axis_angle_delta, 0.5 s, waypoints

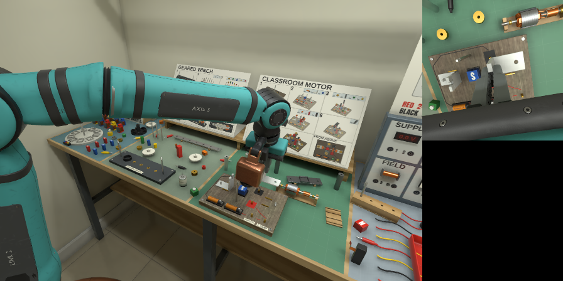R 486 -517 134, 23 -6 -97, -28 -96 -1, 5. Camera -124 -495 558, 85 21 -49, 25 -97 1

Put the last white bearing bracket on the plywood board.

position: -2.7 -1.0 -4.6; rotation: -0.24 0.69 -0.69 0.7; gripper: 0.0
